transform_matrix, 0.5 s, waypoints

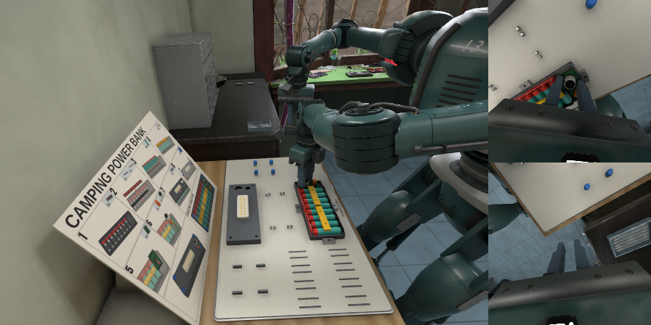R 352 -312 138, 0 0 -100, 96 -28 0, 18. L 357 -97 42, 0 -1 -100, -71 -70 0, 28. Base. Camera 530 539 499, 0 -86 -52, -100 3 -5
right matrix: 0.282 0.959 0.004 0.352 0.959 -0.282 -0.002 -0.312 0.000 0.005 -1.000 0.138; gripper: 0.018
left matrix: 0.700 -0.714 0.002 0.357 -0.714 -0.700 -0.008 -0.097 0.007 0.004 -1.000 0.042; gripper: 0.028
base: 0.000 0.000 0.000

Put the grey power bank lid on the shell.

right matrix: 0.282 0.959 0.004 0.352 0.959 -0.282 -0.002 -0.312 -0.001 0.004 -1.000 0.138
left matrix: 0.674 -0.739 0.002 0.364 -0.739 -0.674 -0.006 -0.093 0.006 0.003 -1.000 0.059
